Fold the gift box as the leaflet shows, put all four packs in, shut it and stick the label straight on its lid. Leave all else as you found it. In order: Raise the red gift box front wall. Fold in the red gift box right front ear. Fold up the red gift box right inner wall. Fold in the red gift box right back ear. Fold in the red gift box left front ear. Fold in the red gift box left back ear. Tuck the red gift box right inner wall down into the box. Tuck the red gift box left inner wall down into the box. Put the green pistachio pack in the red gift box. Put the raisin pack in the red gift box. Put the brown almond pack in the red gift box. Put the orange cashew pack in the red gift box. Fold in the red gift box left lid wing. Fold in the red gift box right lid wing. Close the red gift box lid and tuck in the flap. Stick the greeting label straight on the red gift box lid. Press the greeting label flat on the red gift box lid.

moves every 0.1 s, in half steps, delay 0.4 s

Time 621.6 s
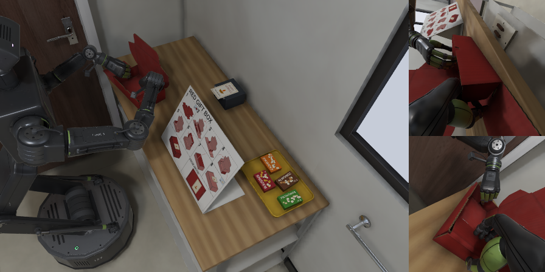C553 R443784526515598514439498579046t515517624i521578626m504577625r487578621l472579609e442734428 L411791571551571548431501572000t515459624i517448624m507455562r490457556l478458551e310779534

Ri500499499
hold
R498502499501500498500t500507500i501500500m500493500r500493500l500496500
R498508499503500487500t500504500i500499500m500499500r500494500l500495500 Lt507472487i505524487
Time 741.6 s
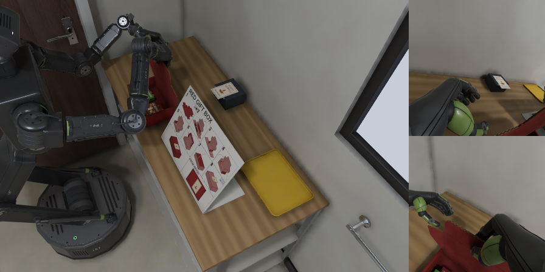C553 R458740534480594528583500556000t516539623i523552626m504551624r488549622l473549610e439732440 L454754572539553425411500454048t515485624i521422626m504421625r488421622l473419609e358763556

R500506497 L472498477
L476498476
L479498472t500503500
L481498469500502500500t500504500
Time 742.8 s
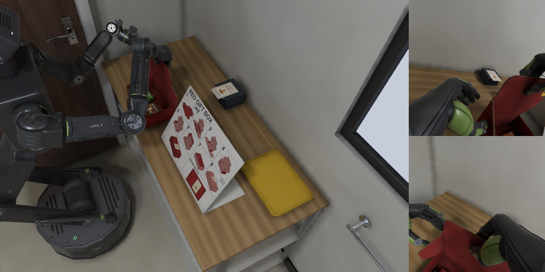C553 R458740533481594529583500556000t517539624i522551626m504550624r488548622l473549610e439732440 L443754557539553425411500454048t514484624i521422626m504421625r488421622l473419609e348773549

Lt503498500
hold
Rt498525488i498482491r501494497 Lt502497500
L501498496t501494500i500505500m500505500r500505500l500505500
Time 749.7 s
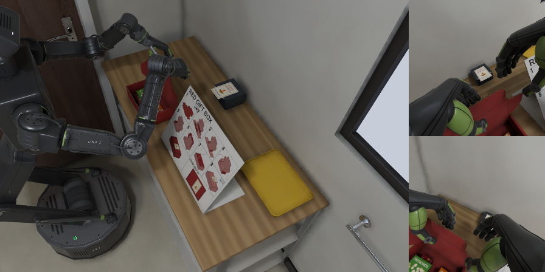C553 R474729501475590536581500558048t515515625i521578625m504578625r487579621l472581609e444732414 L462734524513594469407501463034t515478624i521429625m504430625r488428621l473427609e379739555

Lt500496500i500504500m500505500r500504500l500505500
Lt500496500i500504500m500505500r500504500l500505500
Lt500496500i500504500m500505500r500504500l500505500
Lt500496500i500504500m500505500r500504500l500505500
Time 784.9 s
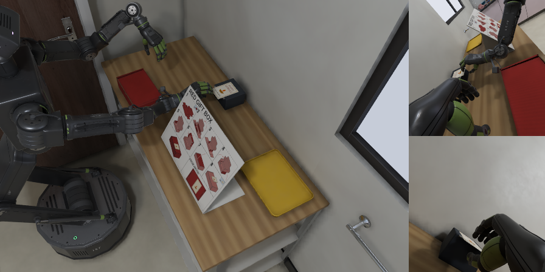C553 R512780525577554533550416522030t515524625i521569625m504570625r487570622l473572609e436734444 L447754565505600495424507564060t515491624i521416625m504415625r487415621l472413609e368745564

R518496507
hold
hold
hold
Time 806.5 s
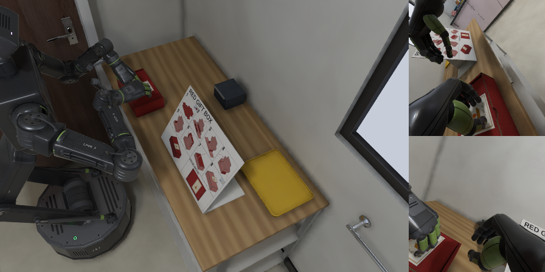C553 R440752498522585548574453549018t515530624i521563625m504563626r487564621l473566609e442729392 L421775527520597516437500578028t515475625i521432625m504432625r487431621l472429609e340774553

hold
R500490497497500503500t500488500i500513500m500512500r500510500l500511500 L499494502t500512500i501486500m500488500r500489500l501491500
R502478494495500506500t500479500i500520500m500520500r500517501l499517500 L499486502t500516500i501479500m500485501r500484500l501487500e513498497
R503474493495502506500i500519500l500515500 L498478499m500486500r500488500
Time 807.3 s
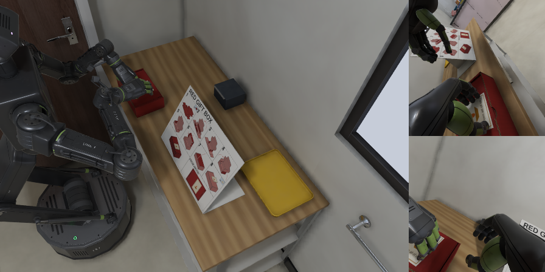C553 R441749497519587546575457549053t515513624i521581625m504581626r487578622l472582610e443726392 L421774528520597516437500578058t515489625i522414625m504418626r487417622l473417609e342774552

L535440536492492501500e540450537
L540444543486488502500
L544446548484488500500
L544446548484488500500
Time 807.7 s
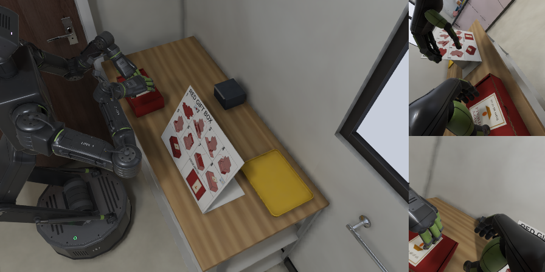C553 R441745495515589543578463551060t515509624i521584625m504584626r487585622l473587610e443722391 L424763531520597515436501577060t515491625i521416625m504415625r487415622l472413609e350767557

L542450544487488500500
L526468526493492499500
hold
hold
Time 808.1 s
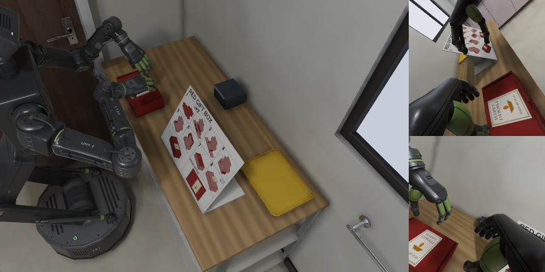C553 R441745495515589543578463551060t515509624i521584625m504584626r487585622l472587610e443722391 L434752541517598506430508571060t515491625i521416625m504415625r487415622l472413609e358758561

hold
L497498500
hold
L499500502
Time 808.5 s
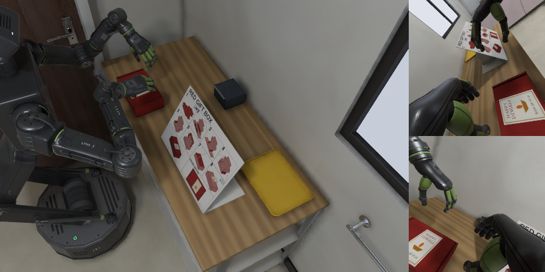C553 R441745495515589543578463551060t515509624i521584625m504584626r487585622l472587610e443722391 L438748544517598503427510568060t515491625i521416625m504415625r487415622l472413609e361755562

L497500503
hold
hold
hold
hold
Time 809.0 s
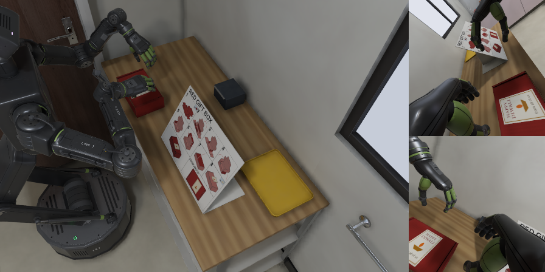C553 R441745495515589543578463551060t515509624i521584625m504584626r487585622l472587610e443722391 L438748544517598503427510568060t515491625i521416625m504415625r487415622l472413609e361755562

hold
hold
hold
hold
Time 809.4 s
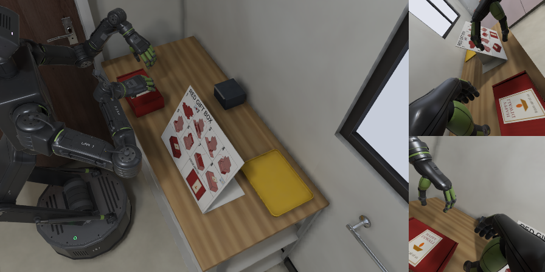C553 R441745495515589543578463551060t515509624i521584625m504584626r487585622l472587610e443722391 L438748545517598503427510568060t515491625i521416625m504415625r487415622l472413609e361755562

hold
hold
L498498499
hold
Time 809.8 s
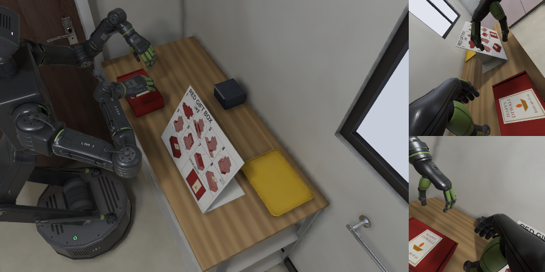C553 R441745495515589543578463551060t515509624i521584625m504584626r487585622l472587610e443722391 L438748545517598503427510568060t515491625i521416625m504415625r487415622l472413609e361755562

done
